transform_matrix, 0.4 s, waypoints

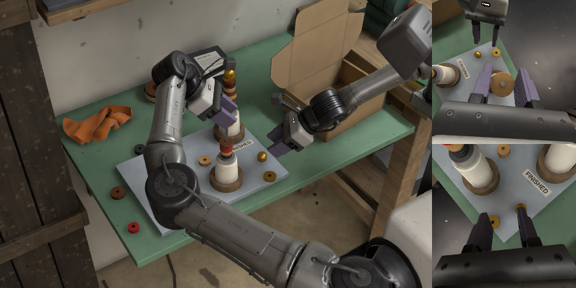R 572 5 902, 39 59 -71, 83 -56 0, 40. L 597 132 1042, -41 -58 -70, -82 57 0, 36. Base. Camera -318 708 1989, 62 -37 -69, -52 -85 -1
right matrix: 0.396 0.831 0.390 0.572 0.590 -0.556 0.586 0.005 0.704 -0.002 -0.710 0.902; gripper: 0.040
left matrix: -0.399 -0.821 -0.407 0.597 -0.581 0.570 -0.581 0.132 0.709 0.004 -0.705 1.042; gripper: 0.036
base: 0.000 0.000 0.000

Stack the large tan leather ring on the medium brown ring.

right matrix: 0.396 0.831 0.390 0.573 0.590 -0.556 0.586 0.006 0.704 -0.001 -0.710 0.902
left matrix: -0.400 -0.821 -0.407 0.597 -0.581 0.571 -0.581 0.132 0.709 0.004 -0.705 1.033; gripper: 0.001
